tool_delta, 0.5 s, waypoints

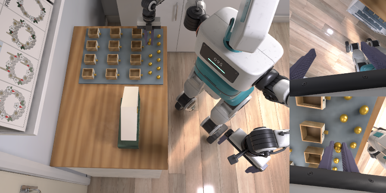R -15 1198 848, -1 98 -22, 100 0 -4, 21. L 309 943 148, 0 100 0, -64 0 77, 128. Base. Camera 2126, -3 92 39, 100 3 0

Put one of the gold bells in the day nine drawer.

R410324514500500500479 L500500500 B500500500
